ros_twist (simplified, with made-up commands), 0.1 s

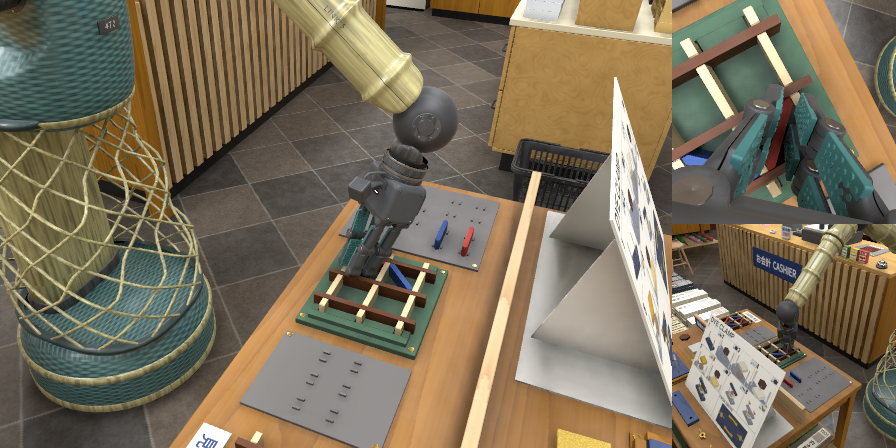R 868 -311 40, -26 -26 -93, -69 72 -1, 14. Camera 1062 -937 575, -28 76 -58, 93 36 2

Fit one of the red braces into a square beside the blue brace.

twist: {linear: {x: 0.000, y: -0.001, z: 0.000}, angular: {x: 0.00, y: 0.00, z: 0.00}}
gripper: {position: 0.022}
